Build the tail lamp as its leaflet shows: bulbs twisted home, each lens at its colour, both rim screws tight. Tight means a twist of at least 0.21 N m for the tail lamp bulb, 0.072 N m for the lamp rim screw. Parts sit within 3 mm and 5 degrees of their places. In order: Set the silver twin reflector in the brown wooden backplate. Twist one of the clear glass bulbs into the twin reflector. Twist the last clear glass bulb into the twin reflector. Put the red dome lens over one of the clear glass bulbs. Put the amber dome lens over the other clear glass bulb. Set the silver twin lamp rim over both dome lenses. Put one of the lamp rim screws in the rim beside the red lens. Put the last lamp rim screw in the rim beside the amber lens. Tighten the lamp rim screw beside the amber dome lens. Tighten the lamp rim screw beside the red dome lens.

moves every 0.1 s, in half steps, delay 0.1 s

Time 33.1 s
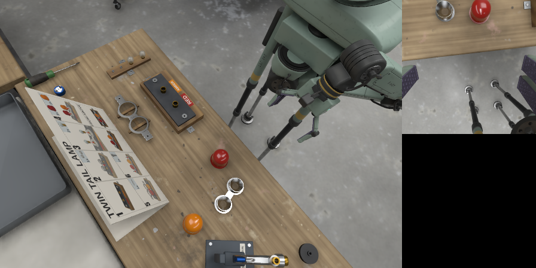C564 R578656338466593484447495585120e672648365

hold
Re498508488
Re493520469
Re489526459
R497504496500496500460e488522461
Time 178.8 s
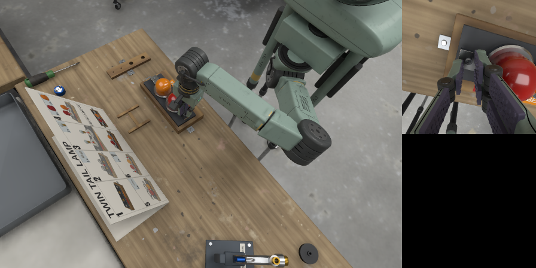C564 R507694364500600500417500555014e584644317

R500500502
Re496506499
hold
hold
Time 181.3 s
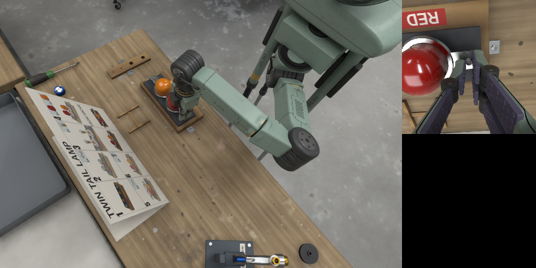C564 R505694362501600500545500411008e579652315

R499500506500616500510
R499500504500574500506
R500500500500528500500
hold
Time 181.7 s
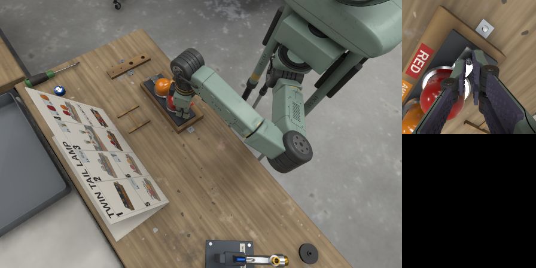C564 R505695364501600500470500405008e577656315

hold
hold
hold
hold
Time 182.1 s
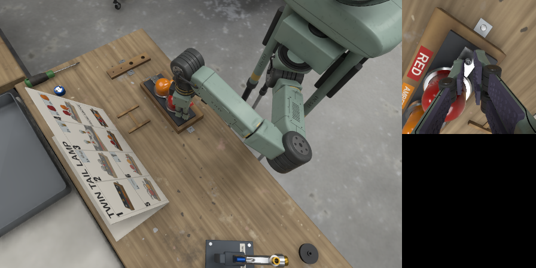C564 R505695363501600500469500405014e577656315

R500498502500492502500
R500498498500452500500
R499498496500406500500
R501498494500386500500e524452510
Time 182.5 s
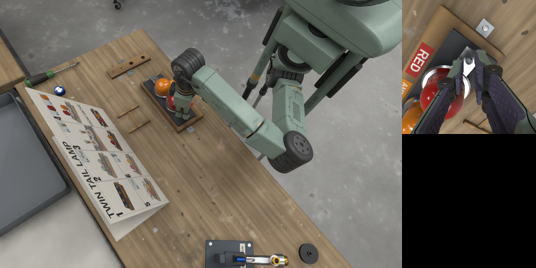C564 R504694363500600500483500401014e577655315

R503500493500380500500
R503500493500378500500
R503500493500378500500e519478505
R506500497500382502500e510496500
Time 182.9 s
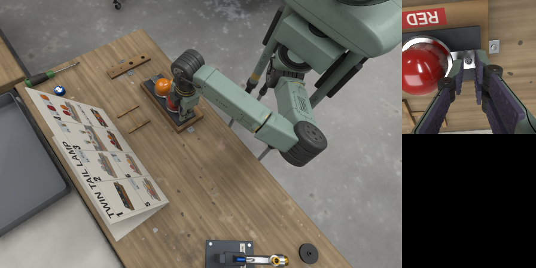C564 R505694362500600500564499423014e582644317

R506500497500380502500e510500498
R506500499500380500500e508500499
R506500501500378500500e506502499
R506500501500380500500e504504497
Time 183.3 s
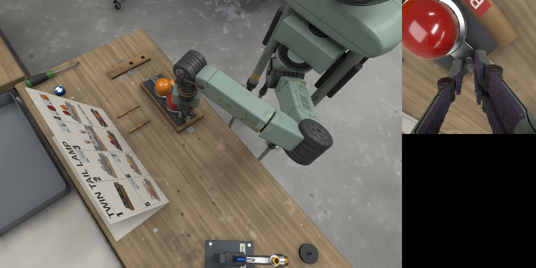C564 R506694361500600500600500500014e584644317

R507500503500382500500e504504497
R505500505500380500500e506494501
R503498506500380500500e500496502
R503498506500382500500e498500500
